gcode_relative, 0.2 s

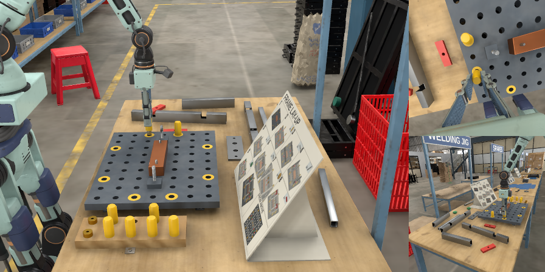R 443 119 922, -1 0 -100, -1 -100 0, 23. Base. Camera 634 -1331 1523, 0 91 -42, 100 -1 -2

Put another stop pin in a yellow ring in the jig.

G91 G1 X0.8 Y-0.6 Z-5.0 A0.0 B0.0 C0.0 S12.2
